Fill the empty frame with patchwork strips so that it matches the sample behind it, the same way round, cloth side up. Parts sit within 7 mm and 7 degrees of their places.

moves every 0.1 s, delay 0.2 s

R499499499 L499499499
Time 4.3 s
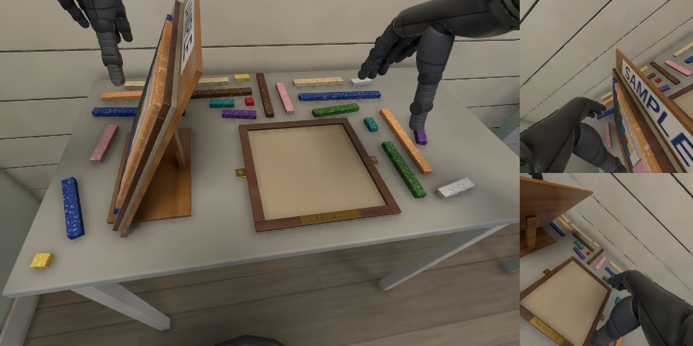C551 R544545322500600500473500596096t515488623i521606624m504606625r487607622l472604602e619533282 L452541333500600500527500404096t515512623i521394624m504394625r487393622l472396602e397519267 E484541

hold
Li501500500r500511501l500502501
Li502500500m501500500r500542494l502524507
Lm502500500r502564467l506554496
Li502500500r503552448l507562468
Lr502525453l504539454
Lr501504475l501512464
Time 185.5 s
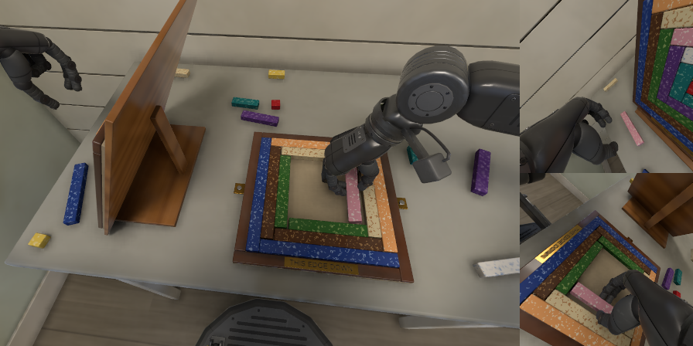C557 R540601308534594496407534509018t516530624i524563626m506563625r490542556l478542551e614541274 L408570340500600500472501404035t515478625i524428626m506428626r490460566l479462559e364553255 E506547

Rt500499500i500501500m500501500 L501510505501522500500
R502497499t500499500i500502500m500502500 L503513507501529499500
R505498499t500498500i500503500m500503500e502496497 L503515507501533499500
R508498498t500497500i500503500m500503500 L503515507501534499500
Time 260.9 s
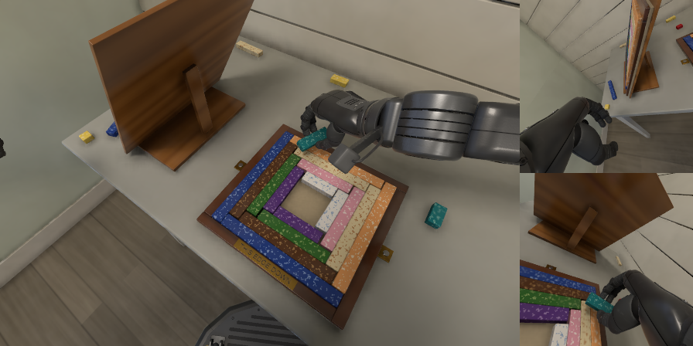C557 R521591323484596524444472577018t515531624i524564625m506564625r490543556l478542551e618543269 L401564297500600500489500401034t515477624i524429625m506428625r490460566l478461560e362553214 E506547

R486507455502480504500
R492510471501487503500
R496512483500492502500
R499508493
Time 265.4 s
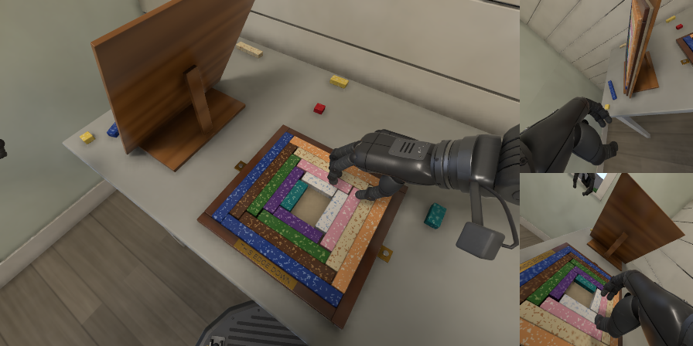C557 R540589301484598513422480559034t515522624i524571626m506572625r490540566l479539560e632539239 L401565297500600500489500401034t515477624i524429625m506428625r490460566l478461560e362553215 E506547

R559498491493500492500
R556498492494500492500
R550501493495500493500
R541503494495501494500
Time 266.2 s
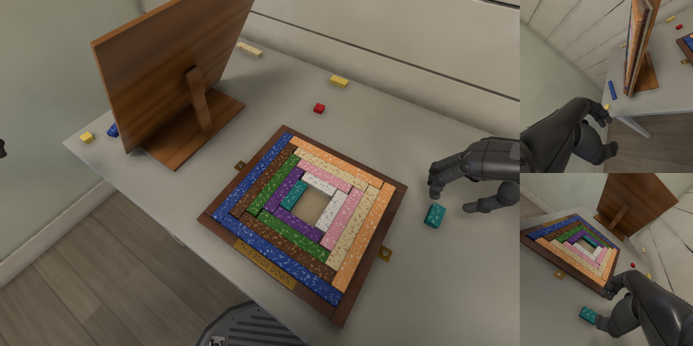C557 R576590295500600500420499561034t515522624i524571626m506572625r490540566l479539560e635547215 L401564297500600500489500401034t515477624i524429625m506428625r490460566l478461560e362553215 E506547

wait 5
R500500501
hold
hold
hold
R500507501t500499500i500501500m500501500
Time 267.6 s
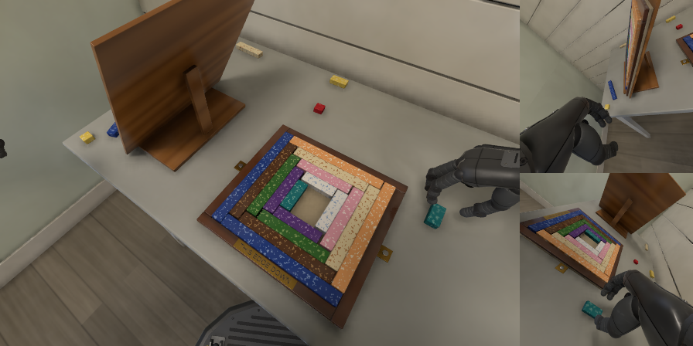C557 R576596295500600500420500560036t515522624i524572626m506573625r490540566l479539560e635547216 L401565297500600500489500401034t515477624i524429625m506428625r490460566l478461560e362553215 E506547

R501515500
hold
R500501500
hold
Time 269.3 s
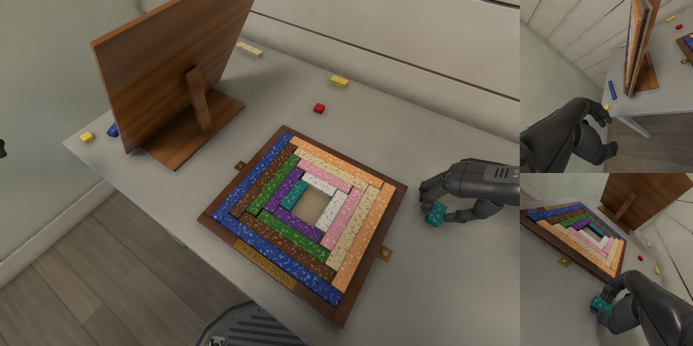C557 R576600295500600500421500562018t515530624i523563626m506563625r490540562l479540556e635548215 L401565297500600500489500401034t515477624i524429625m506428625r490460566l478461560e362553215 E506547

R492479507495524496500r500500497l500500498
R490492508494528496500
R487499508494530496500r500501497l500501498e499486527 Le501500500
R483500508494531497500e497481534 Le501500500
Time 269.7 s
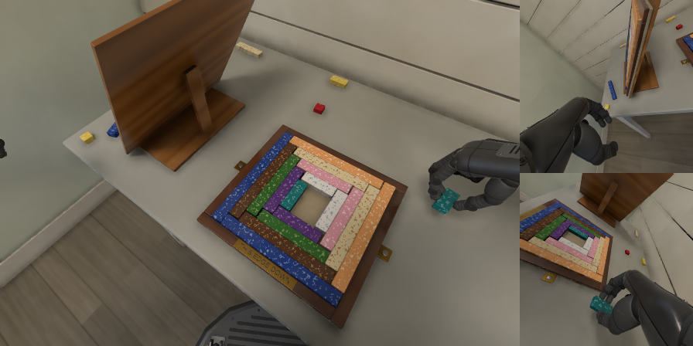C557 R574591297504600494444507582018t515530624i524563625m507563625r490540559l479540553e635545220 L401565297500600500489500401034t515477624i524429625m506428625r490460566l478461560e362553215 E506547

R476499506494531498500e492477544
R469500504493531498500e488475554
R460499503493531499500r499501499l500501499e479469564
R452500502493531500500e467465572
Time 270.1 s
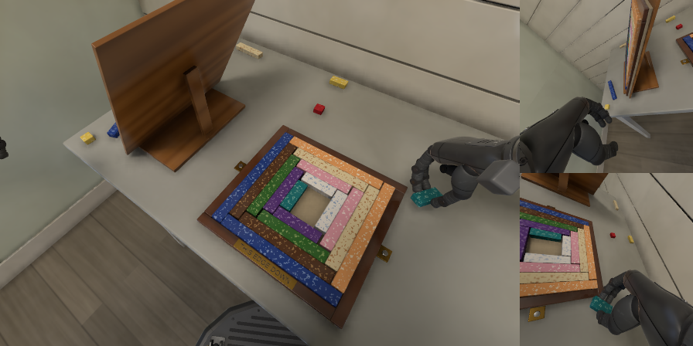C557 R564591299502599483483517597018t515530624i524563625m507563625r490541557l478541552e632537238 L401565297500600500489500401034t515477624i524429625m506428625r490460566l478461560e362554215 E506547

R445500500493530501500e456465574
R441500498493529501500t502511497r500502499
R440500497494527502500
R442500496495526503500
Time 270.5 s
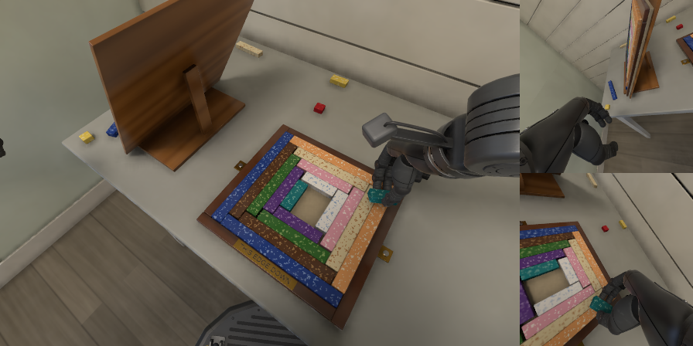C557 R543591299493596475524526593018t515530624i524563625m507563625r490542556l478542551e616523266 L401564297500600500489500401034t515477624i524429625m506428625r490460566l478461560e362553215 E506547

R450503496495523503500
R461507497496518502500e456496530
R475510498498511502500e469501519
R487510499499506501500e484502511
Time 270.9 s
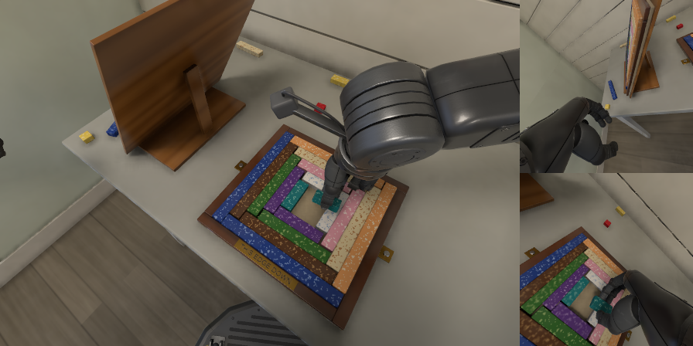C557 R522593297482594472552533579018t516530624i524563625m507563625r490543555l478542551e594519285 L402565297500600500489500401034t515477624i524429625m506428625r490460566l478461560e362553214 E506547

R496507499
R500502500500501501500
hold
R501499499
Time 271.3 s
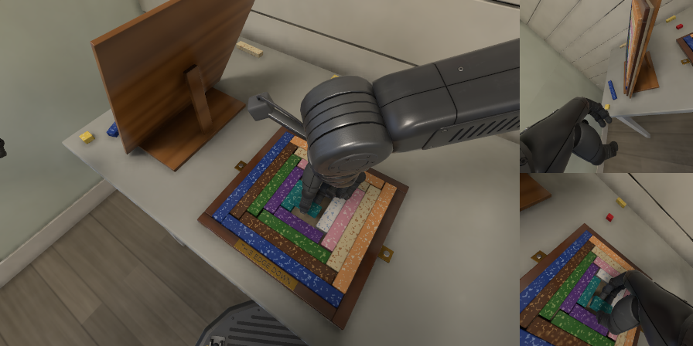C557 R518596297480594472556534576018t516530624i524563625m507563625r490543555l478542551e590520288 L402564297500600500489500401034t515477624i524429625m506428625r490460566l478461560e362553215 E506547

R501499499
R502502498
R503506498
R502509498
R501511498
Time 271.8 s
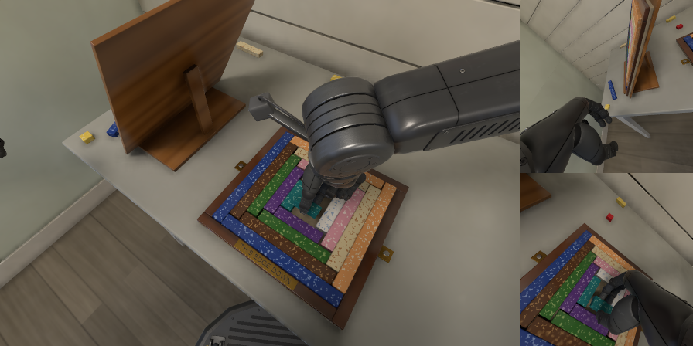C557 R518596297479594472555534576018t516530624i524563625m507563625r490543555l478542551e590521288 L402565297500600500489500401034t515477624i524429625m506428625r490460566l478461560e362553215 E506547

R501510499
R501506500500500499500
R501502500
hold
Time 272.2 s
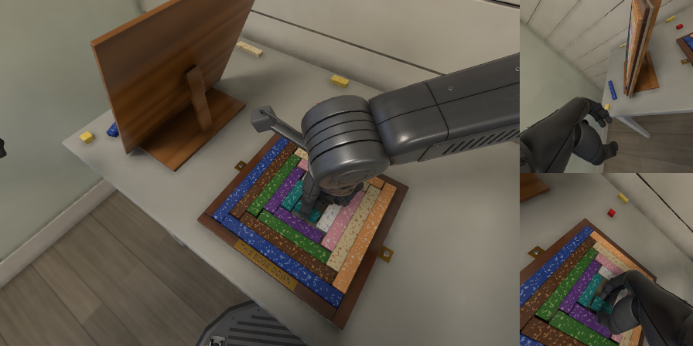C557 R518601296479594472556535576018t516530624i524563625m507563625r490543555l478542551e589523289 L402565297500600500489500401034t515477624i524429625m506428625r490460566l478461560e362553215 E506547

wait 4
R501499499
hold
hold
hold
Rt500506499i499497500m500497499
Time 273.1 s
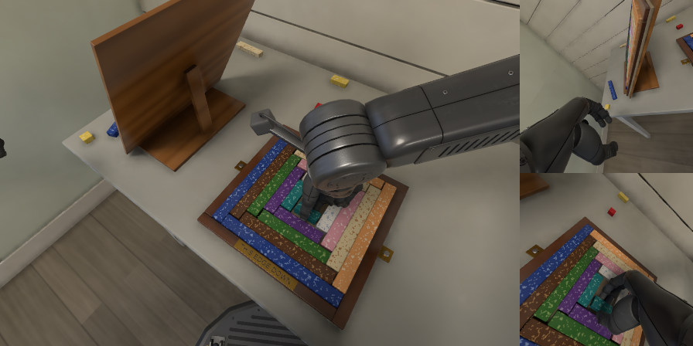C557 R518601296480594472556534576018t516530624i524563625m507563625r490543555l478542551e589523289 L402565297500600500489500401034t515477624i524429625m506428625r490460566l478461560e362553215 E506547

R501498499t499500500i500499500m500499500
Rt500499500i500501500m500501500
R500498499t500499500i500502500m500502500
R498498496t501499500i500503500m500503500
R496498494t500498500i500503500m500503500
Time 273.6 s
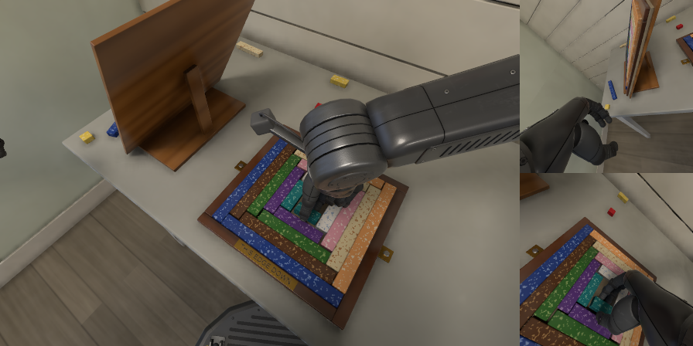C557 R519601296480594472556534576021t515528624i524563626m507564625r490543555l478542551e589523289 L402565297500600500489500401034t515477624i524429625m506428625r490460566l478461560e362553215 E506547

R496499492t500494500i500506500m500506500r500498504l501498502
R497500493t499495500l500499502
R498500495r500498507l500499504
R500499498i499502500m499502500r500500504l500499503
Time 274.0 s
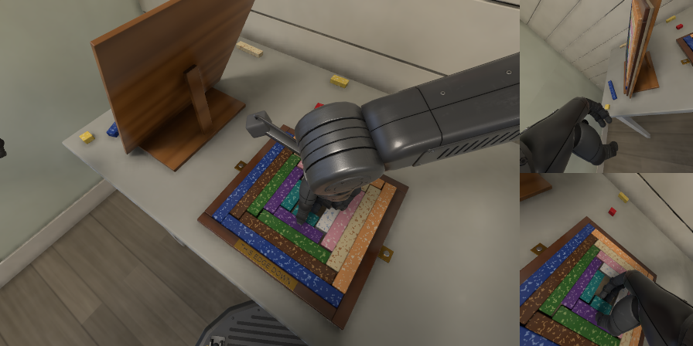C557 R517600294480594473556534576029t516524624i524569626m507569625r490542557l478541552e587523290 L402565297500600500489500401034t515477624i524429625m506428625r490460566l478461560e362553215 E506547

R501499500r500500503l501497504
R502497502r500500502l501498503
R503489502r500500502l501499504
R503480503r500500502l500500502
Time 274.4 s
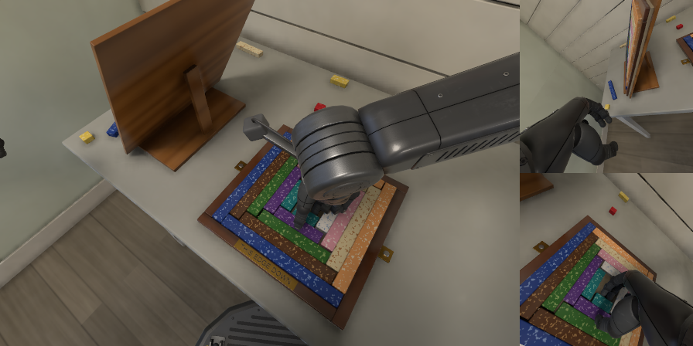C557 R516600293480594472556534576035t515522624i523572626m506572625r490541562l478539556e587522290 L402565297500600500489500401034t515477624i524429625m506428625r490460566l478461560e362553215 E506547

R505474513502500500500r500500502
R509474527503500498500i500499500m500499500l500500501e508487491
R515482544504500497500r500499501e505492493
R518493555505499496500e504498497
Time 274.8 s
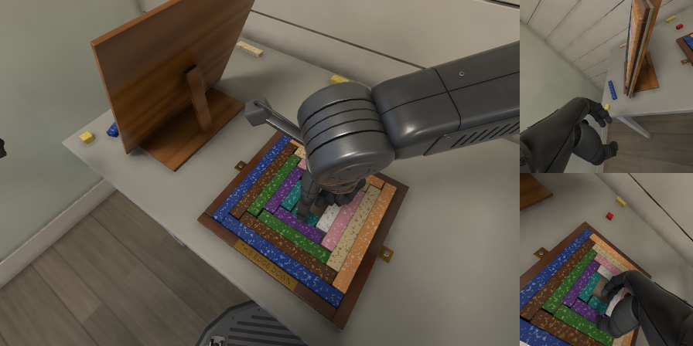C557 R518592297481595474556533576035t515522624i523572626m506572625r490541565l478539559e590518287 L402564297500600500489500401034t515477624i524429625m506428625r490460566l478461560e362553215 E506547

R520498561507499496500
R520499562507500495500
R521499561507500495500
R520499561507499495500e493505506
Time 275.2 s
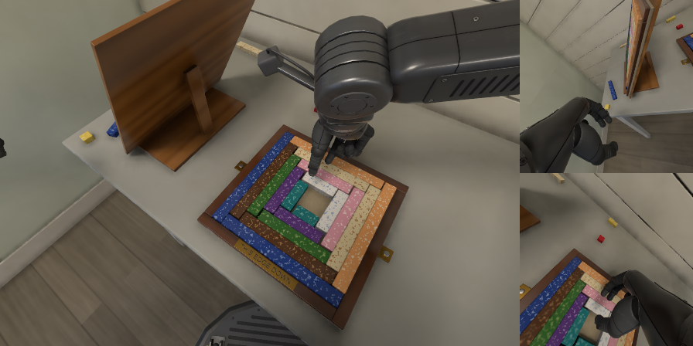C557 R525589320486597481557524579034t515522624i523571626m506571625r490540566l479539560e591519286 L402565297500600500489500401034t515477624i524429625m506428625r490460566l478461560e362553215 E506547

R520499561508499495500e490505506
R520499562508500495500e488508509
R520499561508500496500e486509510
R520499561508500496500e483510511
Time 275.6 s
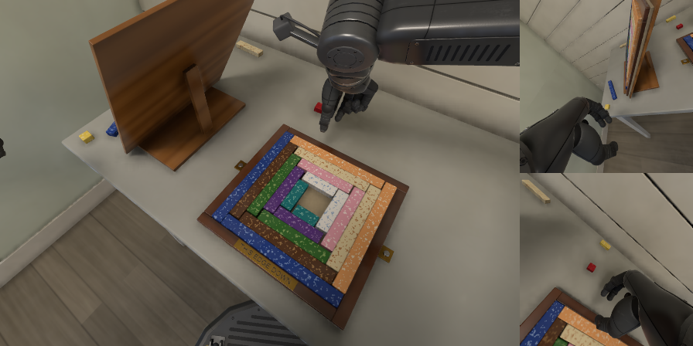C557 R533588345493599489558513581034t515522624i523571626m506571625r490540566l479539560e588521289 L401564297500600500489500401034t515477624i524429625m506428625r490460566l478461560e362553214 E506547

R519498560508499495500e480512512
R519499558507500495500e476514513
R517502552507500496500e476516513
R514503544506500497500e477516511
